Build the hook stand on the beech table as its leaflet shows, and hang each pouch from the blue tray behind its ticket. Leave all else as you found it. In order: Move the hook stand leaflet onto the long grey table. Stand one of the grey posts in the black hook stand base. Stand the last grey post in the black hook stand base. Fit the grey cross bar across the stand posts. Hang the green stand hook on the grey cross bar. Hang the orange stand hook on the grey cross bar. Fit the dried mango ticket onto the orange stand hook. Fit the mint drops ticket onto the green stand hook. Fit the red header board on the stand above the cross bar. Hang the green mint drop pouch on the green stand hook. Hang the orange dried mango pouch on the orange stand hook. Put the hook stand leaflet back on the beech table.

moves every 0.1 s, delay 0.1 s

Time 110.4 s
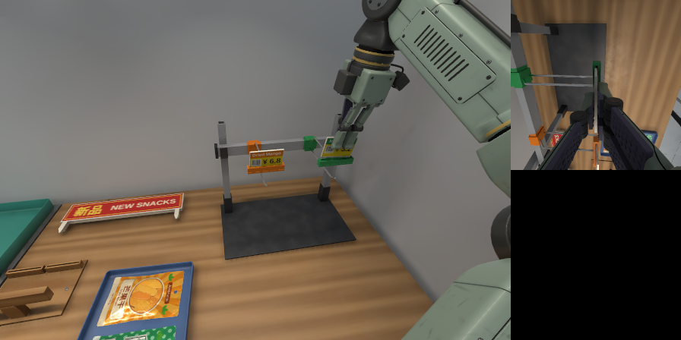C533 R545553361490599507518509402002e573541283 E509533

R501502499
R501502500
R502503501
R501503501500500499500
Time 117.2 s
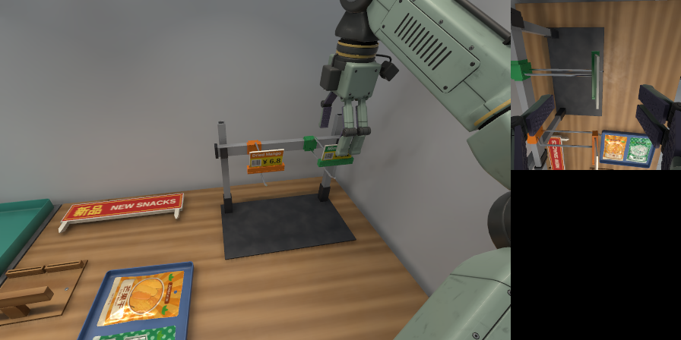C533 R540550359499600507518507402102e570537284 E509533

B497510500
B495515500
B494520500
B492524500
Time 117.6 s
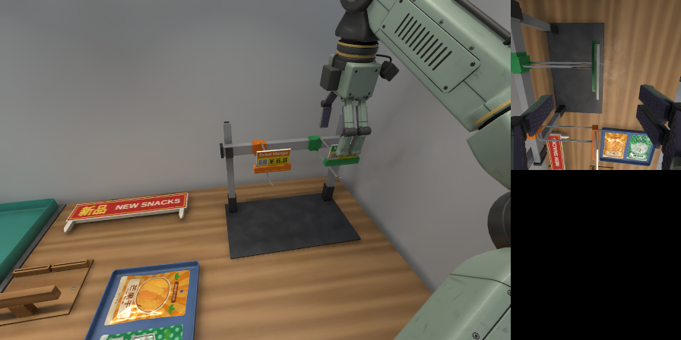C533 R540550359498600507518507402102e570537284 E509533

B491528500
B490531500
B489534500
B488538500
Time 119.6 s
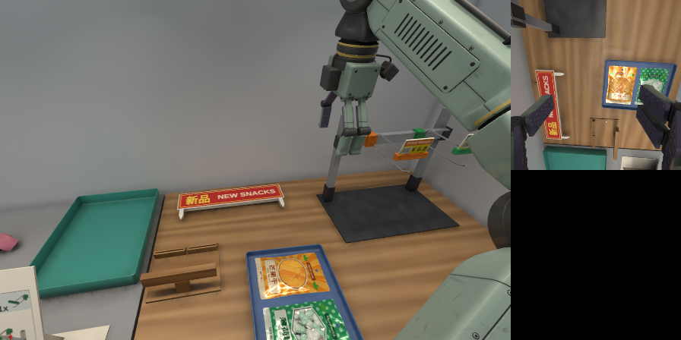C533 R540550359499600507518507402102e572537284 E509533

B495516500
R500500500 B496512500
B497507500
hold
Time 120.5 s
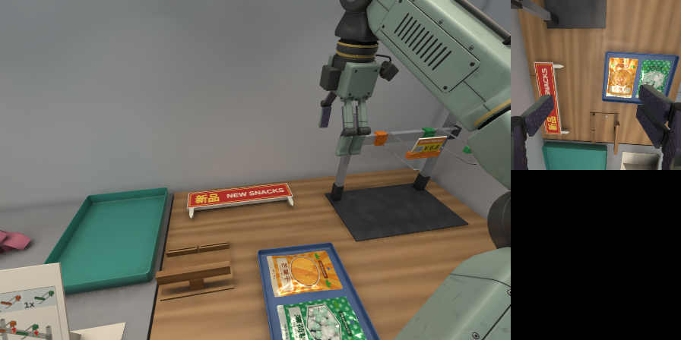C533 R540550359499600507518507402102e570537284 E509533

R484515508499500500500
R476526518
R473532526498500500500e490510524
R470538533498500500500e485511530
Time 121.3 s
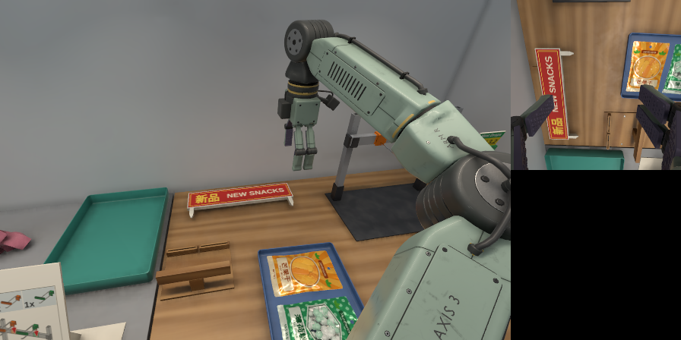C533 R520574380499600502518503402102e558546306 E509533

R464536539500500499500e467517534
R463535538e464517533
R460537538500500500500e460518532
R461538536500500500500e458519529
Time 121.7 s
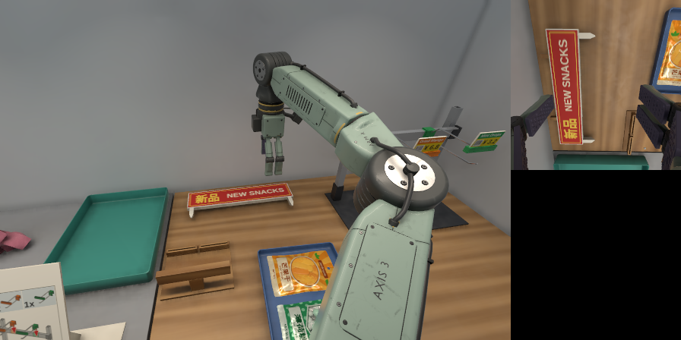C533 R505589396500600501518501402102e543553319 E509533

R461538533e456520527
R465538528e462519520
R471537521500501500500
R483532513
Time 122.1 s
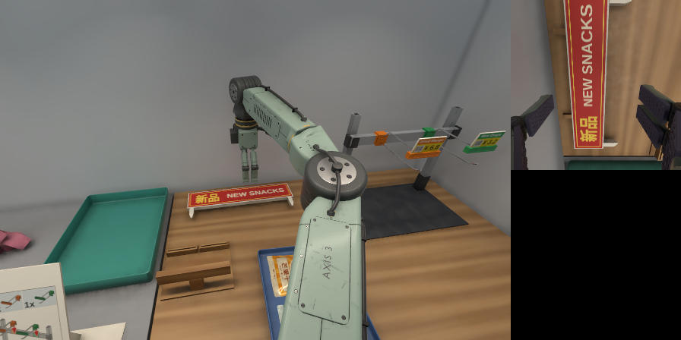C533 R491603407500600500518500402102e529559327 E509533

R492524507501500500500
R498513503
hold
hold
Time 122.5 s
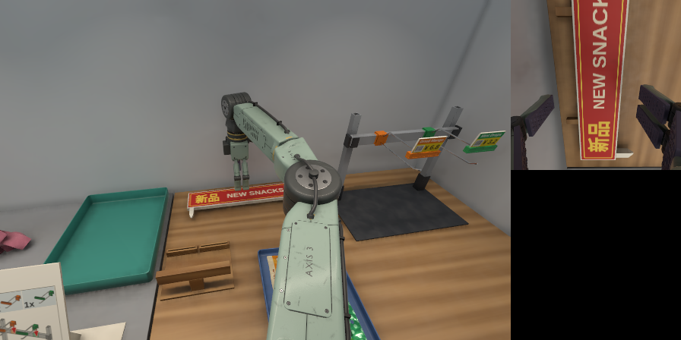C533 R486613411500600500518500402102e524565330 E509533

hold
R500508499
R500517497
R501525496
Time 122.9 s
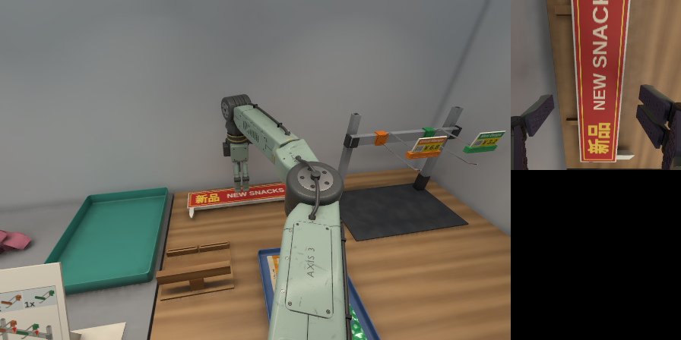C533 R486617410500600500518500402102e526567330 E509533

R501526496501500500500
R500525497e509508499
R500521499e505508500
R500518500e501509502
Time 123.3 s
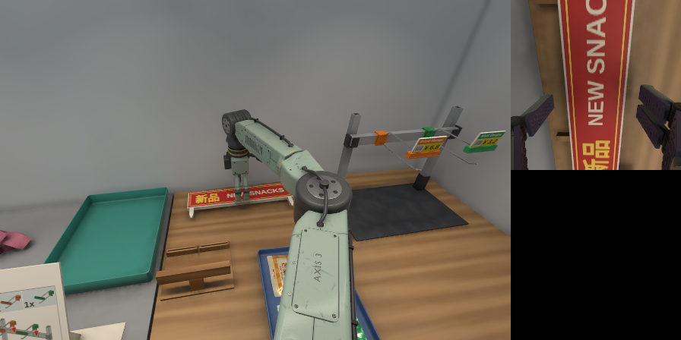C533 R486626409500600501518501402102e529570329 E509533

R500516500e501507501
R500510500e501504500
hold
hold
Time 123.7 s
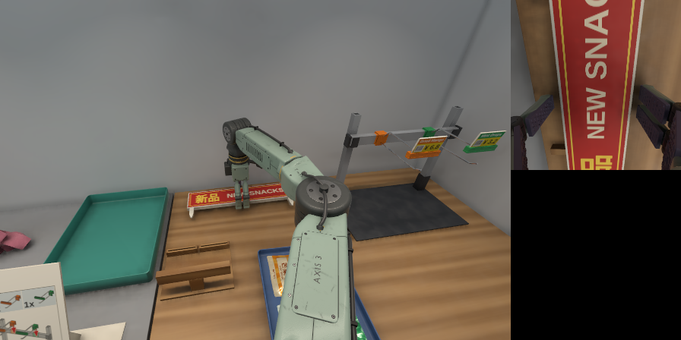C533 R486631409500600501518501402102e530573329 E509533

hold
R500500500500500500467
hold
hold
hold
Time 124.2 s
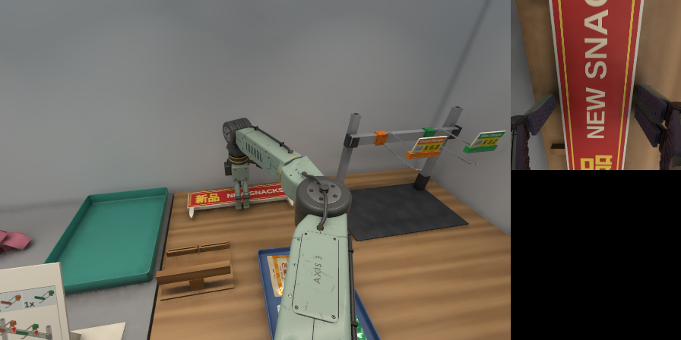C533 R486631409500600501518501402091e530573329 E509533

hold
hold
hold
hold
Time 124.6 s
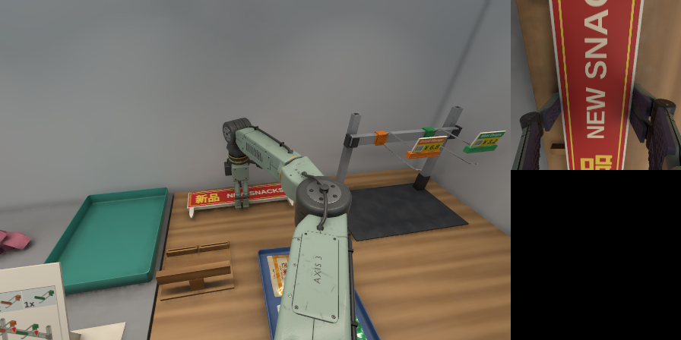C533 R486631409500600501518501402079e530573329 E509533

hold
hold
R500489500
R500477499
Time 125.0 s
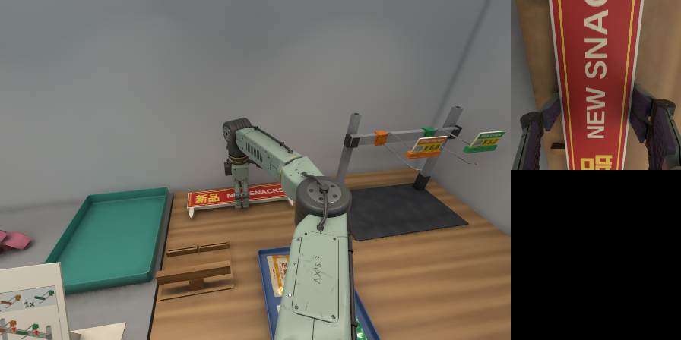C533 R486631409500600501518501402079e530573329 E509533

R501465492
R504459484501500499500
R508452476503500499500e526471485
R512447471505500499500e533467479
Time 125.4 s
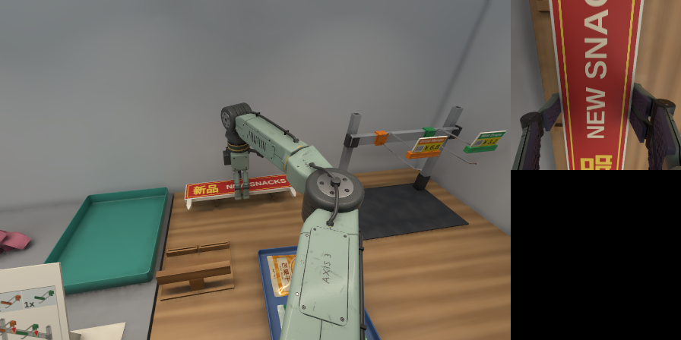C533 R488614403501600504518503402079e536564326 E509533

R516445469508500500500e538469474
R520446470510500500500e540471468
R525447473513500501500e542473463
R528448476515499501500e541477459
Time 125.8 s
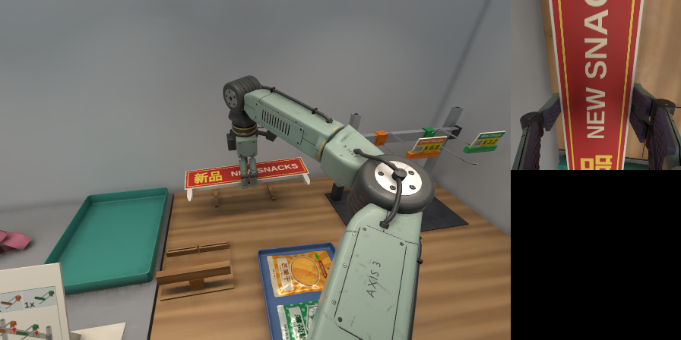C533 R495592391501598519518518403079e552552313 E509533

R533449479517499502500e541481455
R536452483517499502500e538492457
R541454487518499502500e537508463
R545456491518499502500e534514465
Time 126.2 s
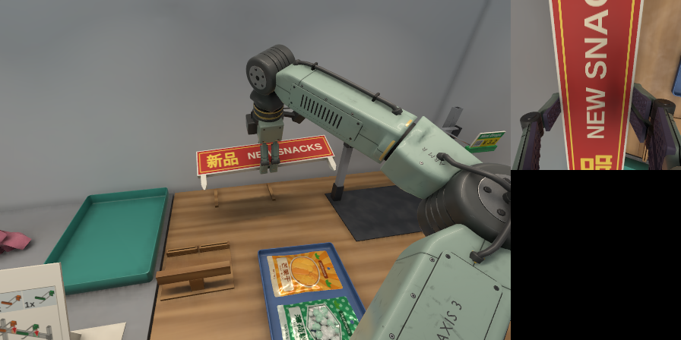C533 R508574384498592540519539410079e565547299 E509533

R549458495517499502500e530513464
R551460499517499502500e526511464
R553464504517499502500e522513468
R555467507517499502500e520518472
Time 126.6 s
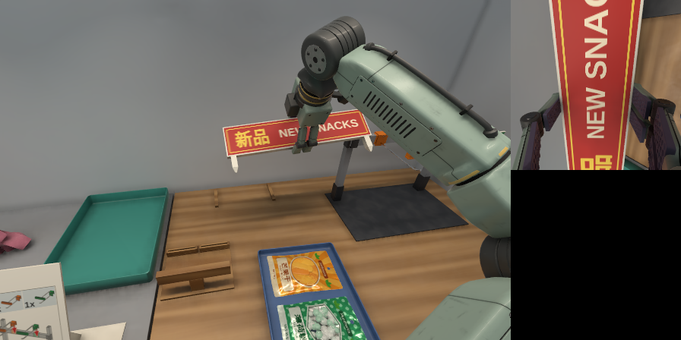C533 R528557383495579561519561423079e578553285 E509533

R555471510516499503500e516521478
R556473513516499503500e513522482
R558476516516500503500e511525486
R558479519516500503500e508524492
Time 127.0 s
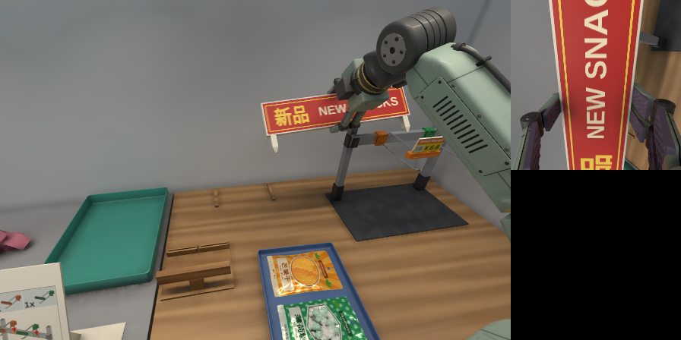C533 R551545388490563577517578439079e585560275 E509533

R557482521516499504500e505524499
R557484523517499504500e503526502
R556486525517500504500e500524507
R556488526518500505500e498521513
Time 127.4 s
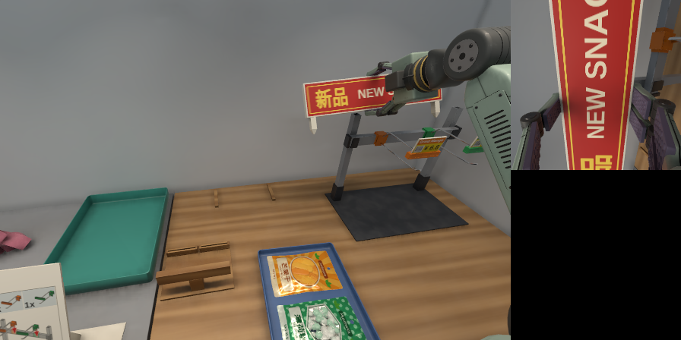C533 R575537397486543589513590459079e587570274 E509533

R554490528519500506500
R555492529520500506500
R548495527519500506500
R541496524517500505500
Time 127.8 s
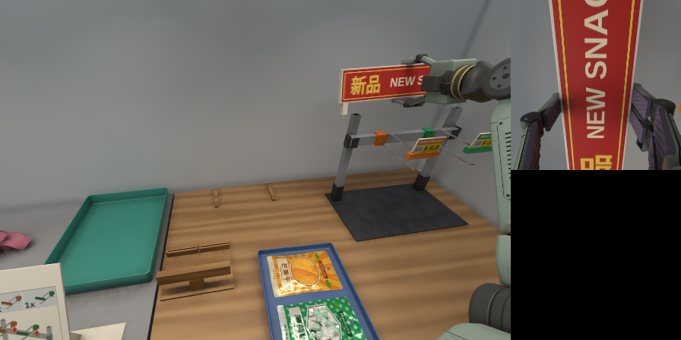C533 R598534408482517597506598483079e584579282 E509533

R531498519513501504500
R520499514508501503500
R510499508504501502500
hold
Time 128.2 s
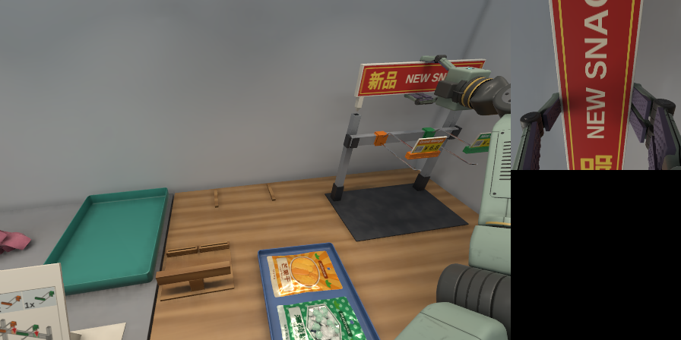C533 R610534415482501598501600499079e580582290 E509533

hold
hold
R499506500501500500500
R499512499502499501500
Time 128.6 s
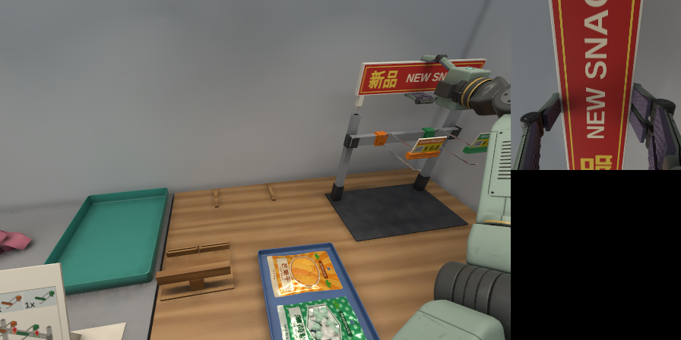C533 R610533415483500598500600500079e579582291 E509533

R500514499
R500510500e502507495
R500508500e502504496
R500508500
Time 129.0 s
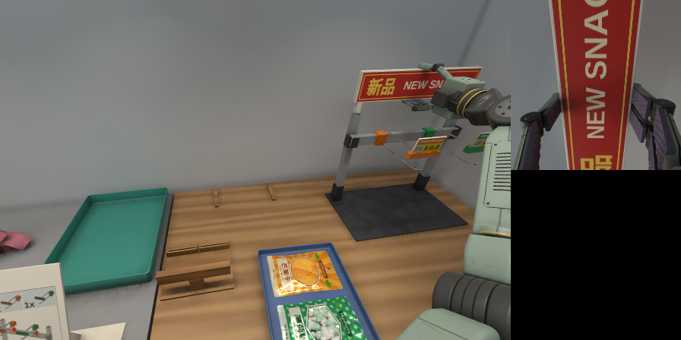C533 R610538415482498598499600502079e580586290 E509533

R499506500
hold
hold
hold
R500506501
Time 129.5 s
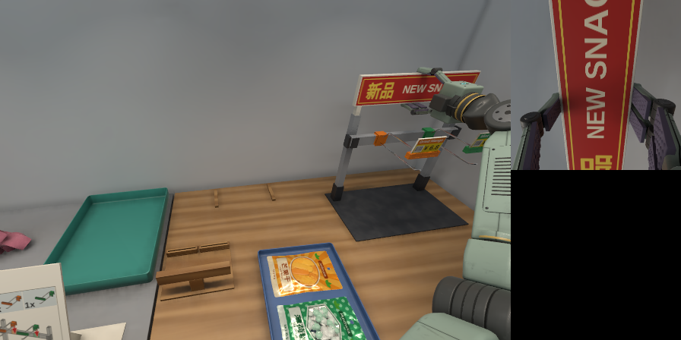C533 R610541415482499598500600501079e580588289 E509533

R500511501
R500514501500500500500
R500511500
R500509500
